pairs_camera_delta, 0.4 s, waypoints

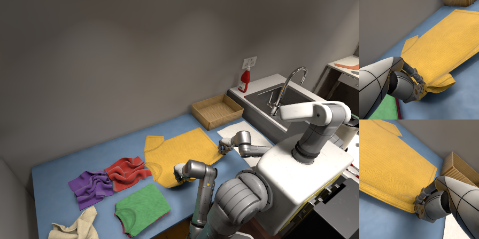R 279 218 1365, -1 80 60, -53 -51 68, 0, tips 20 55 129, 26 64 136, 7 61 135, -11 55 131. L 19 323 1149, -1 80 60, 53 52 -67, 0, tips 20 -58 128, 27 -65 137, 5 -56 134, -11 -55 131. Base. Camera 1081, 5 -75 -66

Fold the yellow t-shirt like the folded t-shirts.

R: position x=-5 y=-13 z=+1 rotation rx=-2.7 ry=+1.1 rz=-1.4 thumb thumb_x=+3 thumb_y=+27 thumb_z=-17 index index_x=-6 index_y=-28 index_z=-13 middle middle_x=-1 middle_y=-13 middle_z=-7 ring ring_x=+0 ring_y=-1 ring_z=+0 | L: position x=-19 y=-41 z=+9 rotation rx=-3.1 ry=+1.2 rz=-1.6 thumb thumb_x=+2 thumb_y=-24 thumb_z=-16 index index_x=-7 index_y=+30 index_z=-14 middle middle_x=+1 middle_y=+10 middle_z=-5 ring ring_x=+0 ring_y=+1 ring_z=+0 | base forward=+0 left=+0 turn_left=+0.0
